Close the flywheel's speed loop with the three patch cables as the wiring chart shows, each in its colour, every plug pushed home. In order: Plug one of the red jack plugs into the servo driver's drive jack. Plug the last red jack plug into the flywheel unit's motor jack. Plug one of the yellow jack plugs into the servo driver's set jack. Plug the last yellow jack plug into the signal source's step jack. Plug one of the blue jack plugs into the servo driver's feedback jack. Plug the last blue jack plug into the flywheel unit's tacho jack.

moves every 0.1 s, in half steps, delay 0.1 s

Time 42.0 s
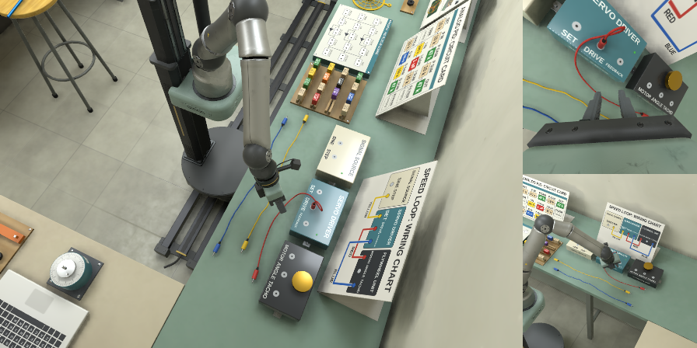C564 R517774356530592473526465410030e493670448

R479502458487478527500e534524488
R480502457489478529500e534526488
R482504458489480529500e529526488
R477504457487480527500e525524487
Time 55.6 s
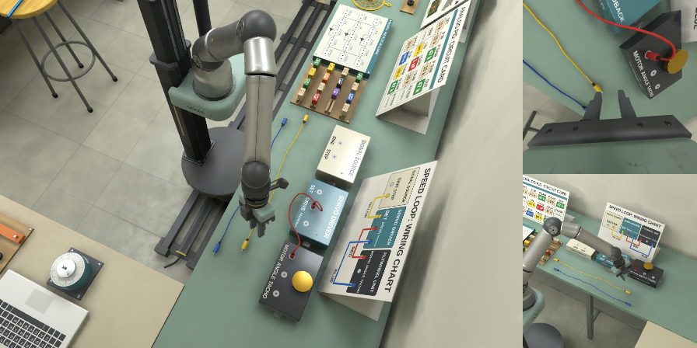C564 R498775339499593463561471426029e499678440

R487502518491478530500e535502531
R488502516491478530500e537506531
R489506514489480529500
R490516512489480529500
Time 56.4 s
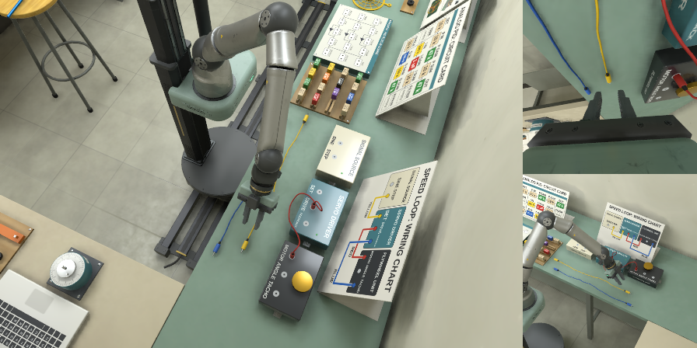C564 R493781345477580445588494454029e514682451

R498520499496494510500
R499510502
hold
R500500500500500500500
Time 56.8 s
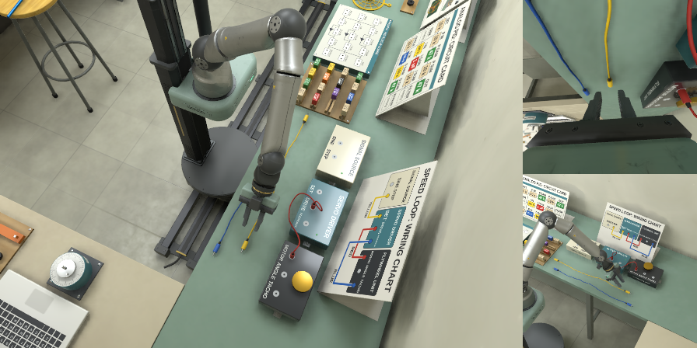C564 R493785345474577441591500459029e519686451

hold
R499500497
R497506493
R495514490
R492526483
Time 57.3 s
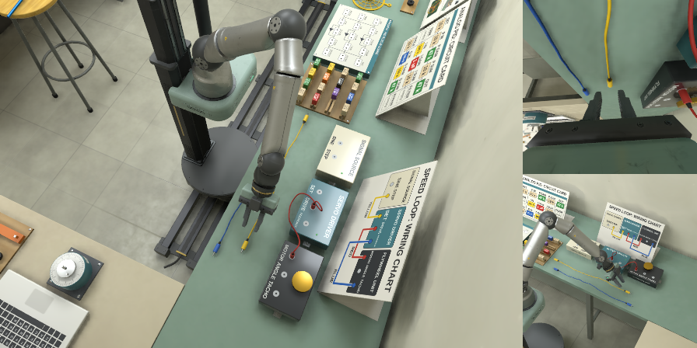C564 R493786344474577441591500459029e518687450

R490534475
R487538473
R487536473
R489530476
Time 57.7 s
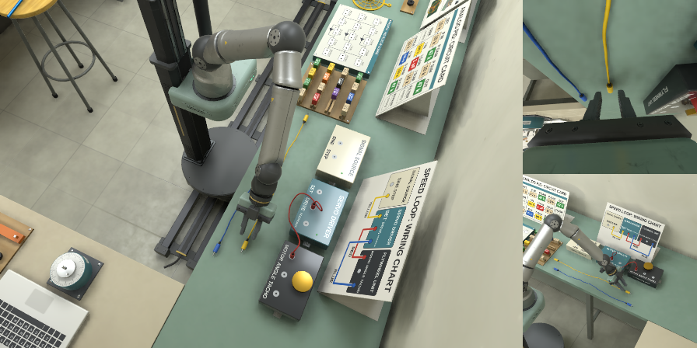C564 R490793339473577441591500459029e518691443

R492522483
R495514490
R497508493
R498504496
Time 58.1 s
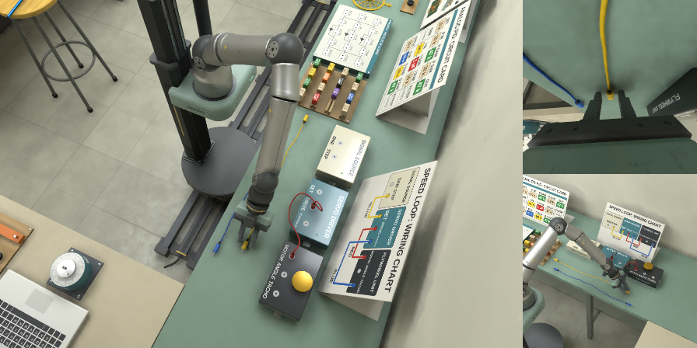C564 R488798335474577441591500459029e517695437

hold
hold
R502500501500500500470
hold
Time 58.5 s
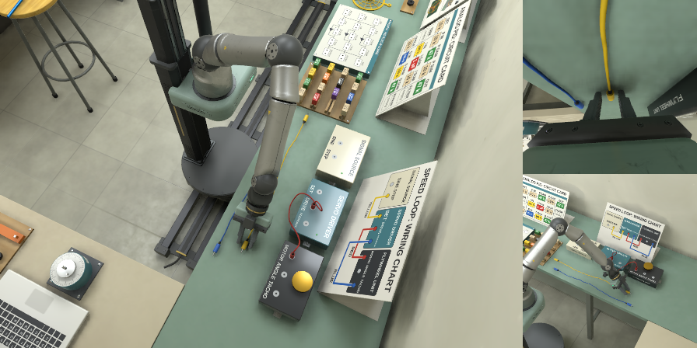C564 R488798335474577441591500459029e517695437

hold
hold
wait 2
R500492500501502498500
R500484500502504494500
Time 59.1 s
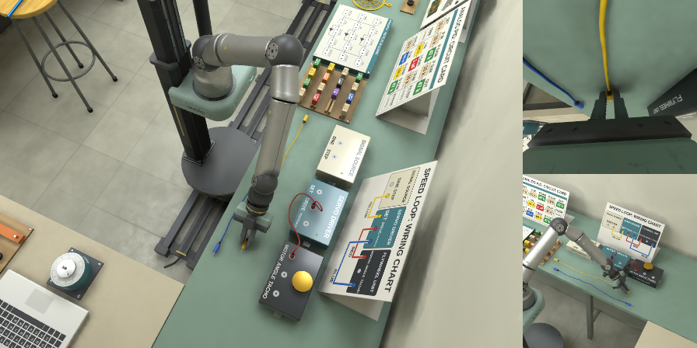C564 R488798335474577441591500459012e517695437

R502474501504506490500
R506464506506510487500
R510454511507514481500e471460512
R513452513509518478500
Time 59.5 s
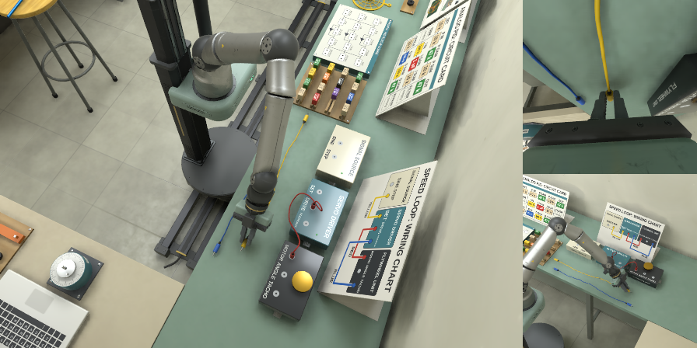C564 R489793335476580445589495454012e513690438

R515454517510520473500
R520456520511520471500
R523460524511522471500
R531468526511522471500
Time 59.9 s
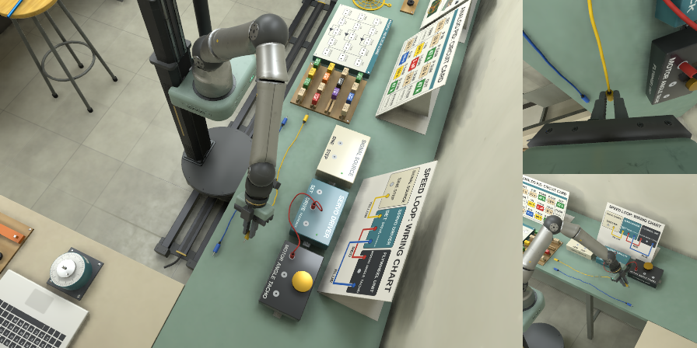C564 R492783339485587453579482441012e505681441

R535476531511520471500
R537482535513520473500
R539488539513522473500
R541488540510522473500
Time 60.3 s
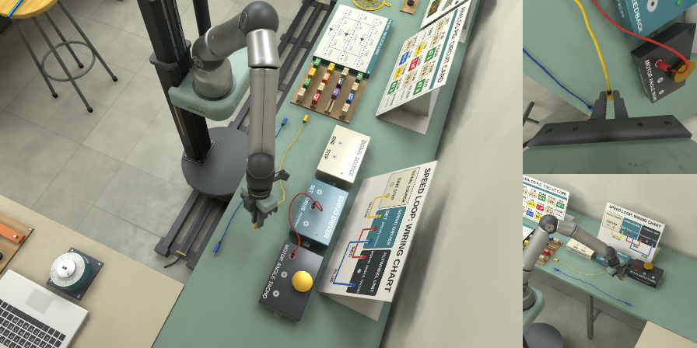C564 R500777346498593463563473428012e499675445

R541488540510520473500
R542490538511520471500e484484518
R541488536511520471500
R542488538511520471500
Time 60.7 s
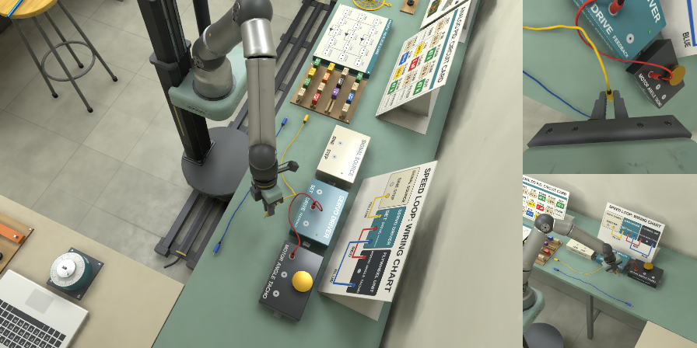C564 R509774355512594469544467416012e495670449

R542486538511520471500
R542488538511522471500
R543488537511522471500
R541488536510520473500
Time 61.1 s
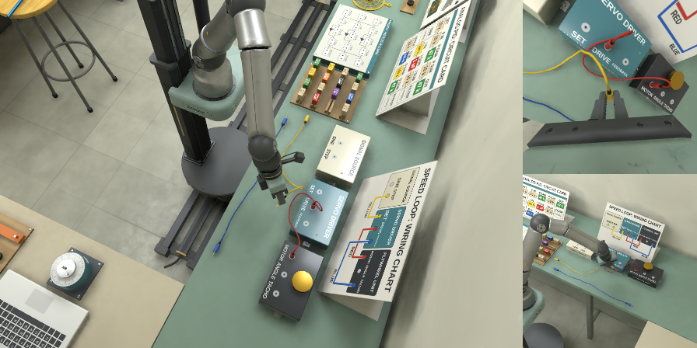C564 R518772363528592474522467408012e491667452

R542492531510520473500
R544496528511520471500
R544502521511520471500
R543506515511520471500
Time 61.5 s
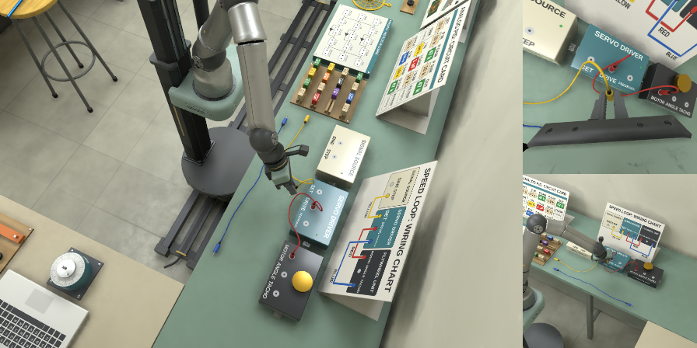C564 R528770370543587475501473404012e487664455

R544510513511522471500e504504490
R545510512511522471500
R546510513510520473500
R541510510510520473500
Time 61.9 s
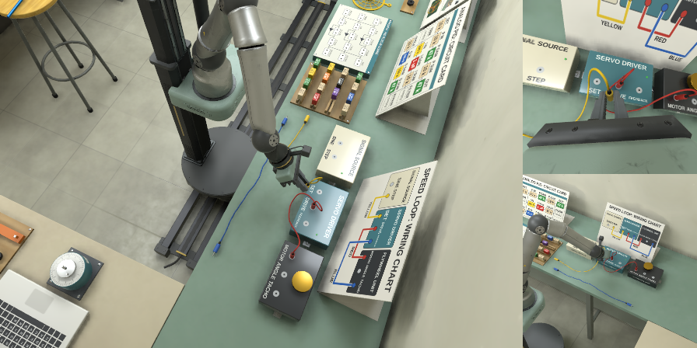C564 R538772374556579474480483404012e487665453

R539512510510518473500
R535516508508516477500
R526520507506514483500
R518522505504510486500
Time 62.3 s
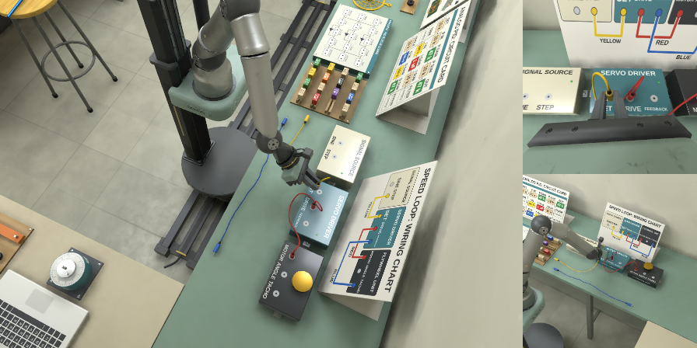C564 R546774376567569471464495407012e488667450

R511516502504506490500
R504512500502504497500
R502504501
R502502501
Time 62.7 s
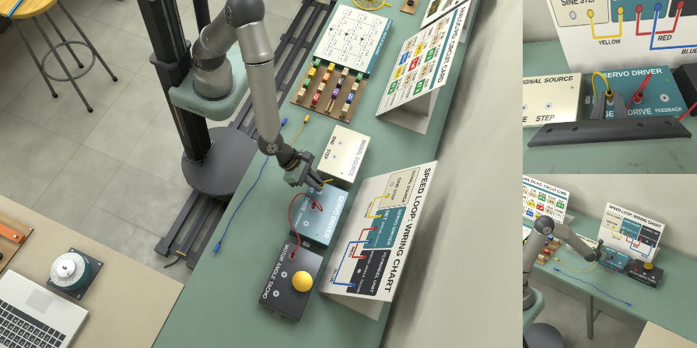C564 R549778376570565469459500409012e491669447

hold
hold
hold
R500502500499500497500
R500506500
